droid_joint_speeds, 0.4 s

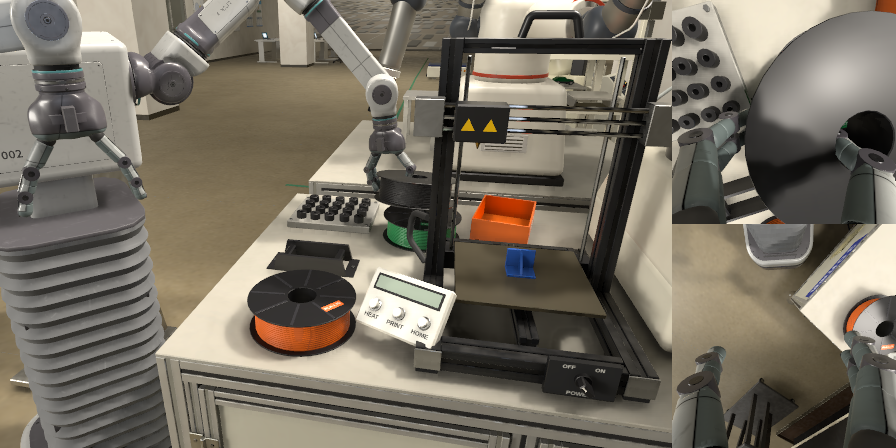R joints 106 21 -82 106 102 -98 -3, 490 16 296, 0 0 -100, 0 100 0, 126, tips 0 -75 146, 12 74 147, -12 74 147. L joints -4 138 -59 98 -20 33 -26, 318 724 138, 6 12 -99, 89 44 11, 65, tips 0 44 145, 12 -38 147, -12 -39 147. Torso joints 265. Camera 1244 -34 529, -78 50 -39, 54 84 0

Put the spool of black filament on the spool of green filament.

[0.00, 0.01, 0.00, 0.01, 0.00, 0.00, 0.00, 0.00, 0.000, 0.000, 0.000, 0.000, 0.000, 0.000, 0.000, 0.000, 0.000, -0.35, -0.09, 0.13, -0.23, -0.17, -0.16, -0.03, 0.60, 0.000, 0.000, 0.000, 0.000, 0.000, 0.000, 0.000, 0.000, 0.000, 0.000]
